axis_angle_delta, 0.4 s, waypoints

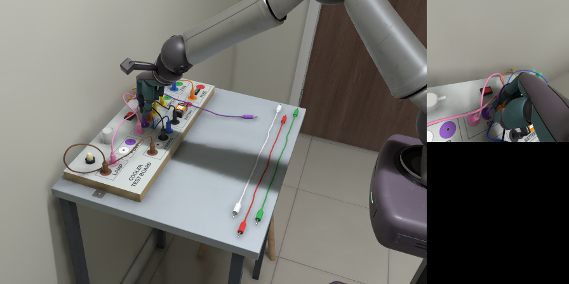R 720 -68 892, 9 10 -99, 71 -71 0, 0, tips 15 37 125, 16 55 126, 6 44 75, -10 40 66, -22 39 59. Base. Camera 288 787 1534, 22 -76 -61, -94 -32 7

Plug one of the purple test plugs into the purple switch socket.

position: 0.0 0.0 -0.7; thumb: 0.1 1.4 -0.4; index: 0.2 -1.5 -0.5; middle: 0.0 0.0 -0.3; ring: 0.0 0.0 -0.3; little: 0.1 0.0 -0.2
base: 0.0 0.0 0.0
